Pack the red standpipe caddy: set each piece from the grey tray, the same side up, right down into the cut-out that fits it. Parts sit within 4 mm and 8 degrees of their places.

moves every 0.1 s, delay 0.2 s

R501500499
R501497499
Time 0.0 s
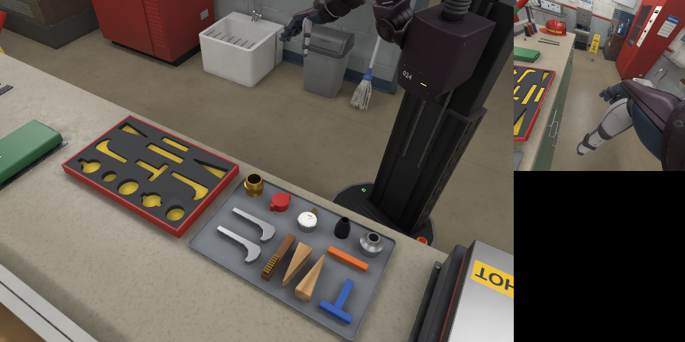C547 R524627485466591478446500584081t513490603i518589604m503590605r489590602l476588586e575567534

R501490499e500491500
R502481499e500482500
R502475499e501477500
R502473499e501477501
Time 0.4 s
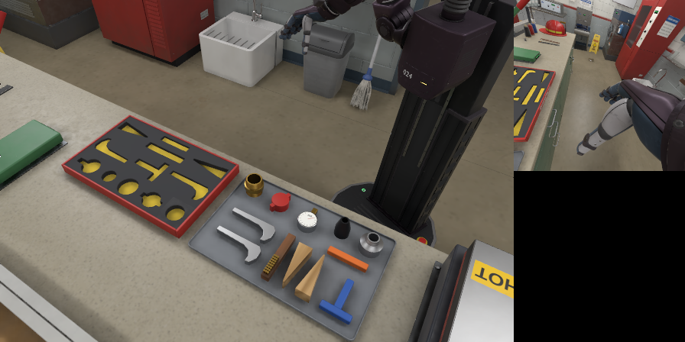C547 R524624485466591478446500584081t513490603i518589604m503590605r489590602l476588586e575566535

R501475500e500478501
R501478500e500478500
R501482499e499479499
R501489499e498484498
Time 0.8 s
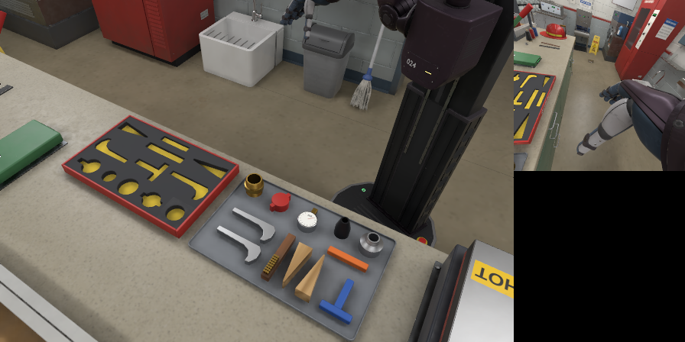C547 R524614485466591478446500584081t513490603i518589604m503590605r489590602l476588586e575557535

hold
R501500499
hold
hold
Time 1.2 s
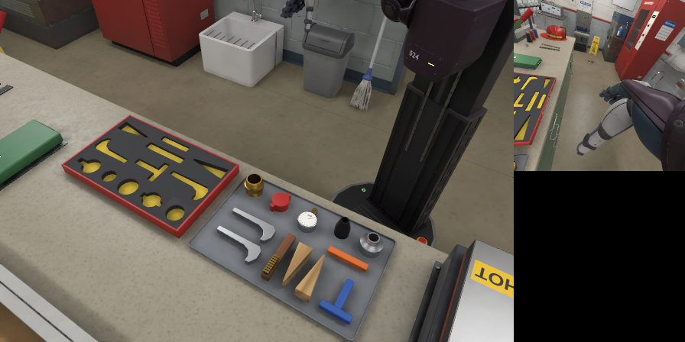C547 R524610485466591478446500584081t513490603i518589604m503590605r489590602l476588586e575550534

hold
Rm500498500
Ri498500500m500483498r500489501l500497502
Ri496500500m500460486r500467495l501480506
Ri496500500m501453466r501449473l505453495
Ri497500500m502467462r502457459l506449471
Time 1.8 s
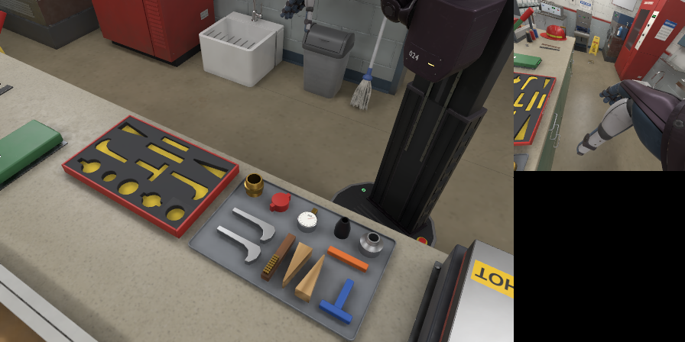C547 R524610485466591478446500584081t513490603i517589604m503585605r489588603l476587586e575550534

Rm502486472r502479460l504468461
Rm501497488r501495481l501491472
Rm500499496
Rr500500498
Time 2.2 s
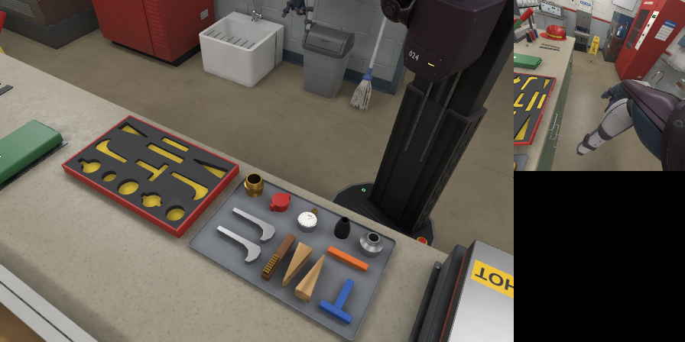C547 R524610485466591478446500584061t513490603i513589604m505537565r491534560l482532558e575550534

R502501497499500500500r500500497l500501496
R503504492497500499500r500500498l501500498
R505511482493500496500r500500498l501500498
R507518470488501493500l500500499
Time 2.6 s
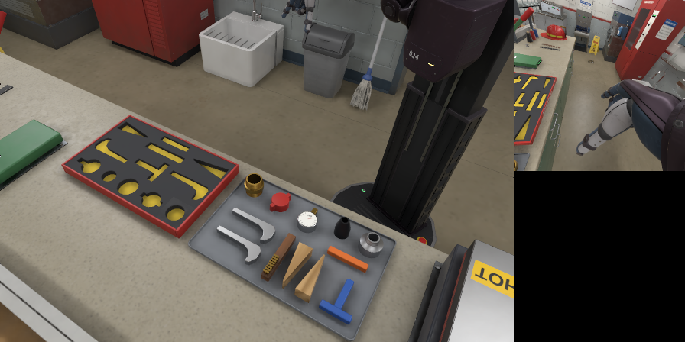C547 R524611484466591477446501584061t513489603i513589604m505536563r492534557l482533551e575551534

R511525458482502490500e486509484
R517530449478504486500e484512480
R525533440473507482500e479517478
R532535432469511476500e475523475
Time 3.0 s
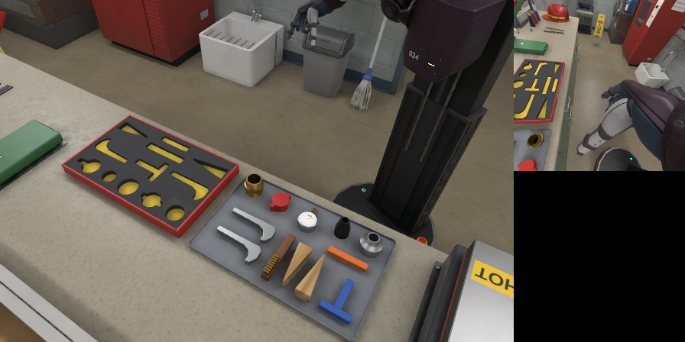C547 R528619471475588460449523583060t513489603i513589604m505536563r492534555l482533550e570553530

R538535425467515471500
R545532420465520464500
R549525418465526458500
R549518419467532451500
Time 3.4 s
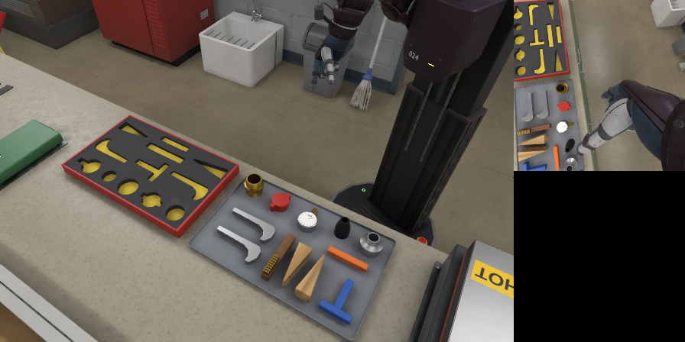C547 R541633441493570429480569569060t513489603i513589604m505536563r492534555l482533550e562562519

R543509423470537444500
R535503427474542437500
R520500432478546431500
R504499438482551425500
